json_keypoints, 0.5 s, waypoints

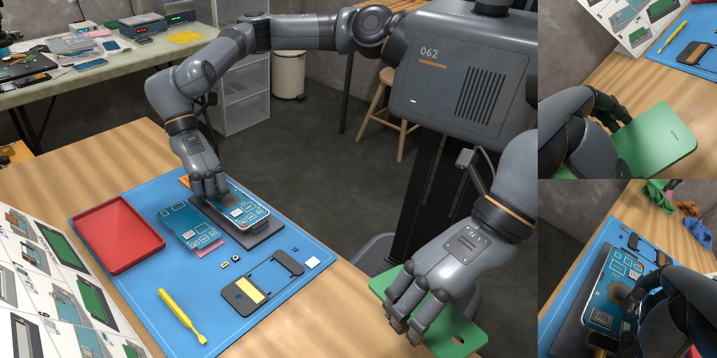R 552 -291 835, -2 -2 -100, 27 96 -2, 5, tips 17 31 108, 25 61 109, 6 44 75, -13 41 66. L 570 164 911, -1 1 -100, -94 34 1, 67, tips 17 -6 124, 27 -90 125, 6 -90 125, -16 -90 121. Camera 933 226 1355, -58 -54 -61, -67 74 -1
{"right": {"points": [553.6, -288.6, 955.3, 548.4, -303.1, 835.7, 555.1, -278.9, 835.1], "thumb": [16.8, 30.9, 107.5], "index": [25.2, 61.4, 109.4], "middle": [5.6, 43.8, 74.7], "ring": [-13.1, 40.6, 66.1]}, "left": {"points": [570.6, 163.3, 1031.0, 528.8, 179.0, 911.4, 611.0, 149.2, 910.7], "thumb": [17.1, -6.0, 123.6], "index": [27.5, -89.8, 124.9], "middle": [5.6, -90.0, 124.5], "ring": [-16.5, -90.3, 121.1]}}

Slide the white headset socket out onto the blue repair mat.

{"right": {"points": [553.0, -289.0, 953.0, 547.8, -303.4, 833.4, 554.5, -279.3, 832.8], "thumb": [16.9, 31.9, 107.5], "index": [24.8, 61.5, 109.3], "middle": [5.6, 43.9, 74.1], "ring": [-13.4, 40.5, 65.5]}, "left": {"points": [570.8, 163.0, 1031.1, 536.5, 175.9, 911.4, 603.6, 151.6, 910.8], "thumb": [17.4, -19.2, 123.3], "index": [28.5, -83.2, 124.7], "middle": [5.6, -85.6, 124.3], "ring": [-18.5, -89.4, 121.3]}}
